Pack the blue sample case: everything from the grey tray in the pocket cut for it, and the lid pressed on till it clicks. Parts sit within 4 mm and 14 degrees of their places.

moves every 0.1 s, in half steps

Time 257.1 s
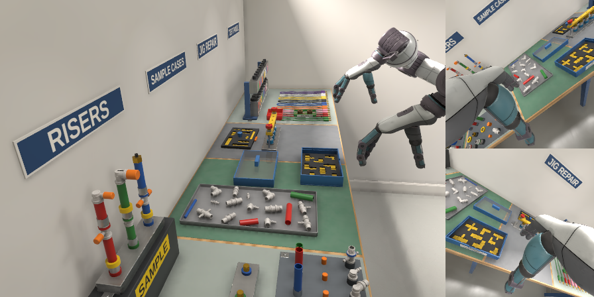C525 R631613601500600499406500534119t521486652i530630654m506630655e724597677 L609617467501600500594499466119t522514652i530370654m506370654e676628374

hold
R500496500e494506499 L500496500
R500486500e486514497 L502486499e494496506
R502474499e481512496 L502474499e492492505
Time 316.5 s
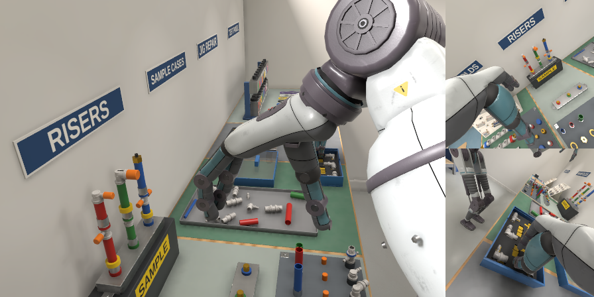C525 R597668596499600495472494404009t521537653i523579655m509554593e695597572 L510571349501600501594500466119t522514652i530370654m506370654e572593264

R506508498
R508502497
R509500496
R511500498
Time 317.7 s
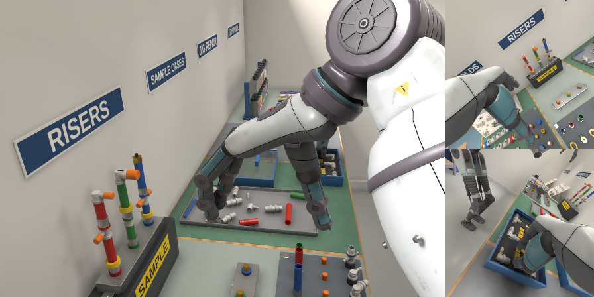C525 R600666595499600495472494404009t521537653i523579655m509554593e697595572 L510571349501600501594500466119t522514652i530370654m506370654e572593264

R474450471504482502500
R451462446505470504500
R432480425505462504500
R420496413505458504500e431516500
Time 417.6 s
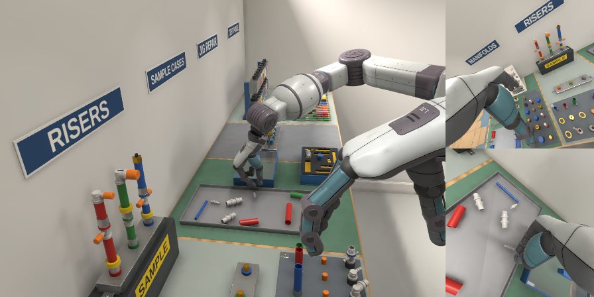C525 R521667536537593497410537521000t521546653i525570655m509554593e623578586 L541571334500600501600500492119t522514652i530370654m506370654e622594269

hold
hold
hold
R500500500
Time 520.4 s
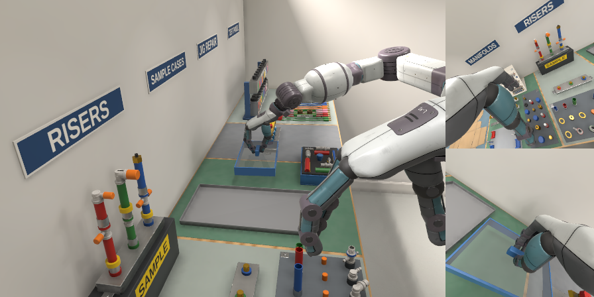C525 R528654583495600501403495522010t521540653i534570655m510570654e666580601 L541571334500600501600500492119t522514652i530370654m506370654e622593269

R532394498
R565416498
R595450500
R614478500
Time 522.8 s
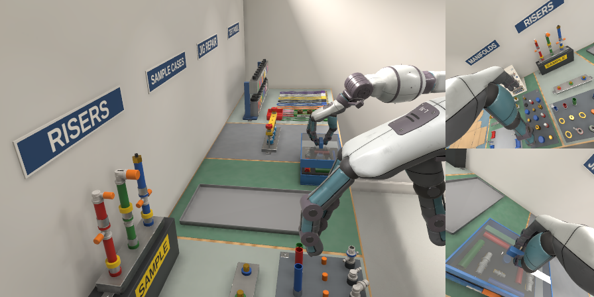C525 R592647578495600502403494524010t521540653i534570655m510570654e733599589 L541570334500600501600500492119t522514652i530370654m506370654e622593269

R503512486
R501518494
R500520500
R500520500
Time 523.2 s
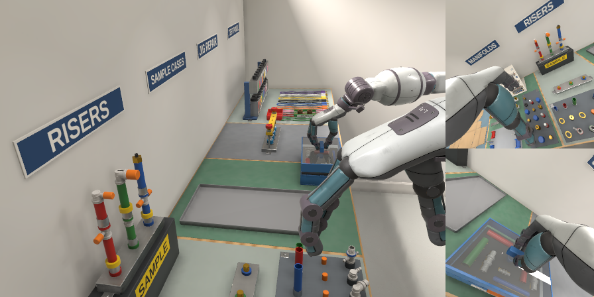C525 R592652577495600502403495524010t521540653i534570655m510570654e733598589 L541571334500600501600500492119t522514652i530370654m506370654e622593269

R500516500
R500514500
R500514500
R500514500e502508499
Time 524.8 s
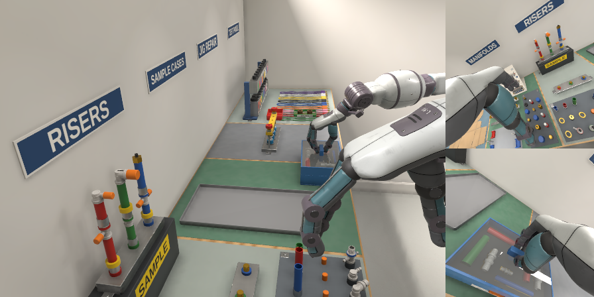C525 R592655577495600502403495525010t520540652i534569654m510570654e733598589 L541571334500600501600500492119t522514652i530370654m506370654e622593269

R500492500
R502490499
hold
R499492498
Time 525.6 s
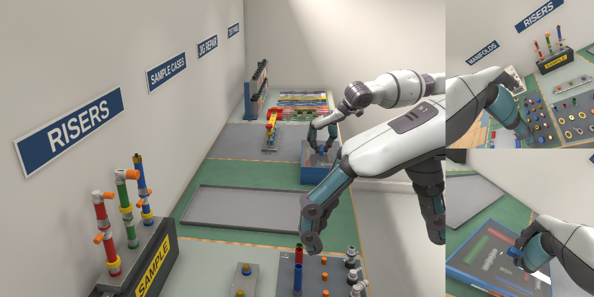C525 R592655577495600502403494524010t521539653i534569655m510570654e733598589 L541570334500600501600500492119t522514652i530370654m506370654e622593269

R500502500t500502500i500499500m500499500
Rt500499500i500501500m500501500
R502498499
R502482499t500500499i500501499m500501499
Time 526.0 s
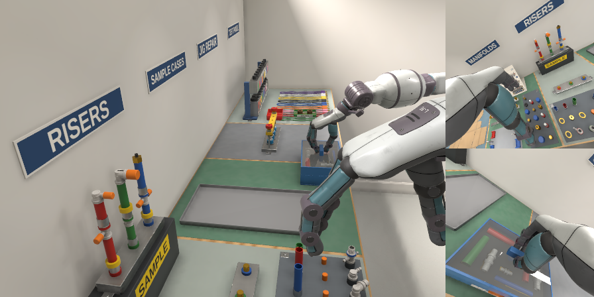C525 R592654577495600502403494524014t520537653i534572655m510572655e733598589 L541570334500600501600500492119t522514652i530370654m506370654e622593269

R502458499t500500499i500501499m500501499e502502499
R503434498499500498500t500496500i500504500m500504500e496502500
R505418492500500496500t501493500i500511500m500510500e492498505
R518418472498500494500t501491501i500513500m499512500e495498503
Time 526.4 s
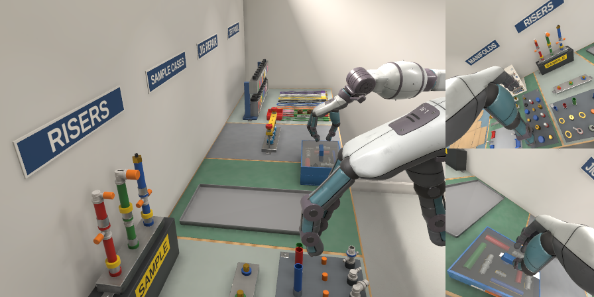C525 R593640575496600501403496525026t521532653i534579655m510579654e733598589 L541570334500600501600500492119t522514652i530370654m506370654e622594269

R531426452497500492500t501490501i500513500m499512500e503498501
R538448445t500489500i500511500m499511500e507502496
R533464452500500496500t500489500i500511500m500511500
R520484473t500489500i500511500m500511500
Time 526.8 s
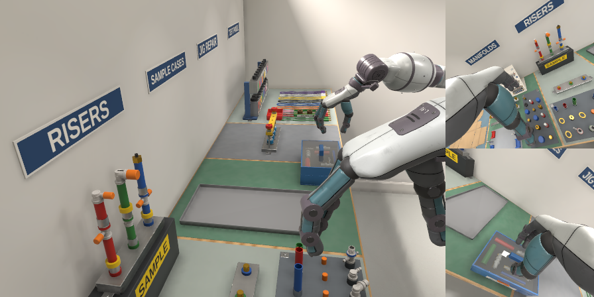C525 R600629565499600501403499524055t521519653i534594655m509594654e734598588 L541570334500600501600500492119t522514652i530370654m506370654e622593269

R506496491t500489500i500511500m500511500
Rt500489500i500511500m500511500
Rt500491500i500509500m500509500
Rt500496500m500505500
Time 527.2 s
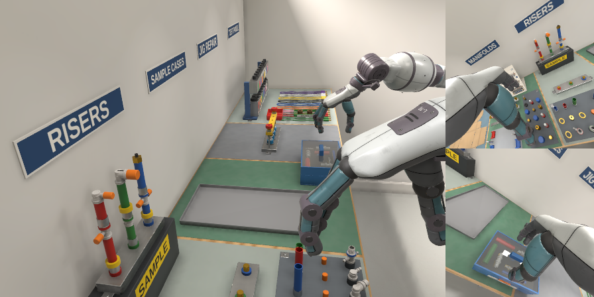C525 R600629565500600500403500524080t521506653i534607655m509607654e734598588 L541570334500600501600500492119t522514652i530370654m506370654e622593269

hold
Rt500502500
hold
hold
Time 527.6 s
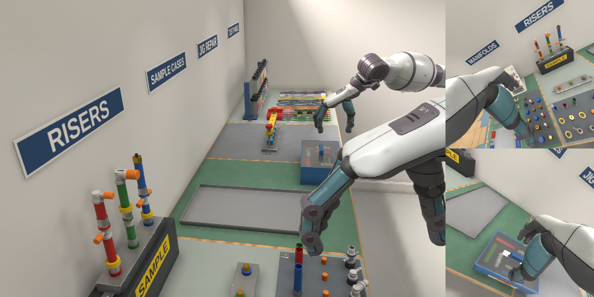C525 R600629565500600500403500524080t521508653i534608655m509608654e734598588 L541570334500600501600500492119t522514652i530370654m506370654e622593269

hold
hold
hold
hold
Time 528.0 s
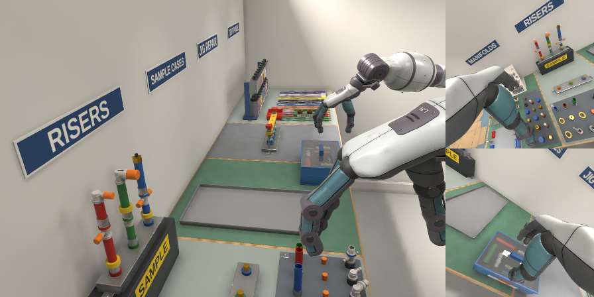C525 R600629565500600500403500524080t521508653i534608655m509608654e734598588 L541570334500600501600500492119t522514652i530370654m506370654e622593269

hold
hold
hold
hold
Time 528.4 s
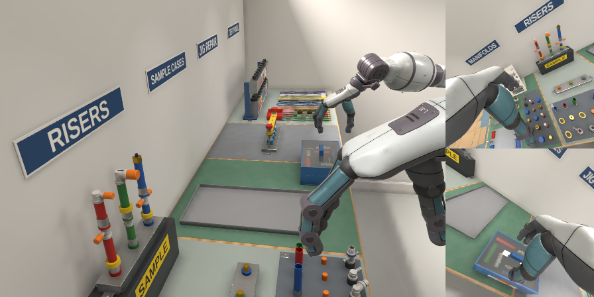C525 R600629565500600500403500524080t521508653i534608655m509608654e734598588 L541570334500600501600500492119t522514652i530370654m506370654e622593269

hold
hold
hold
hold
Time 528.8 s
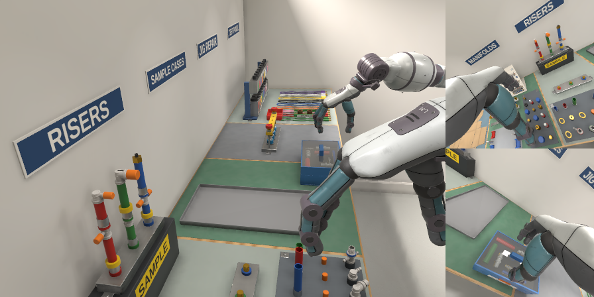C525 R600629565500600500403500524080t521508653i534608655m509608654e734598588 L541570334500600501600500492119t522514652i530370654m506370654e622593269

hold
hold
hold
hold
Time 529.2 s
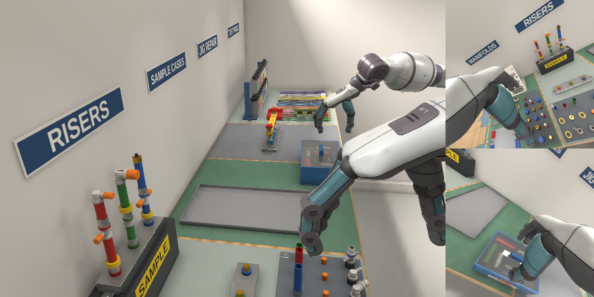C525 R600629565500600500403500524080t521508653i534608655m509608654e734598588 L541570334500600501600500492119t522514652i530370654m506370654e622593269

done
